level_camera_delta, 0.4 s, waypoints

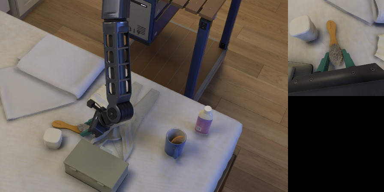R -129 1532 1063, -61 78 15, 23 0 97, 40. Camera 1548, 6 77 63, 100 -7 0

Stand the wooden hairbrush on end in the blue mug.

R503451498489502497461
